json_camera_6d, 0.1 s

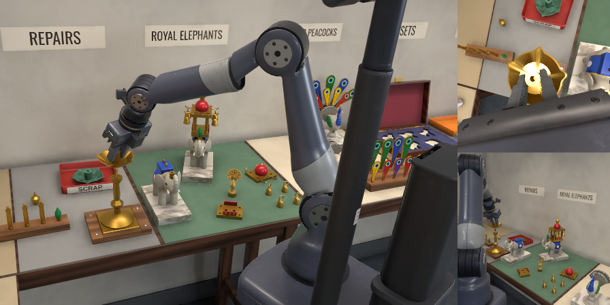R -291 5 1245, -44 63 64, 61 -30 73, 23. Base. Camera 807, 8 -89 -45
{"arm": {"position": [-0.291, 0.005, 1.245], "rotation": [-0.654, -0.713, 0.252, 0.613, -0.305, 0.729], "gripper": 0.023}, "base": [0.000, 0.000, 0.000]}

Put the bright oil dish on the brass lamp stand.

{"arm": {"position": [-0.291, 0.006, 1.245], "rotation": [-0.654, -0.714, 0.251, 0.613, -0.305, 0.729], "gripper": 0.014}, "base": [0.000, 0.000, 0.000]}
